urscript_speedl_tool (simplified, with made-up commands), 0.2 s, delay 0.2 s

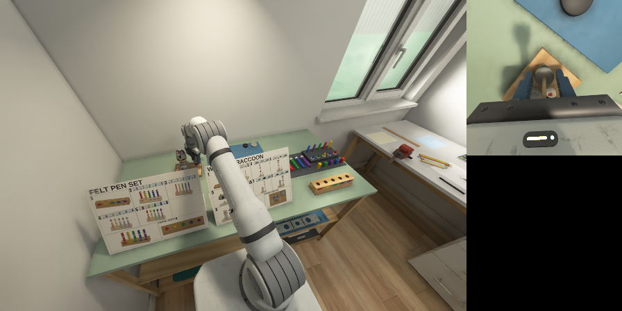R -235 690 704, 0 100 0, 79 0 -61, 41. Base. Camera 755, 0 68 73, 100 0 0

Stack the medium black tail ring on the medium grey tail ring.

speedl(in_tool([0.111, 0.041, -0.082, 0.00, 0.15, -0.31]), a=5)
rq_move(160)
set_base([0.000, 0.000, 0.00])
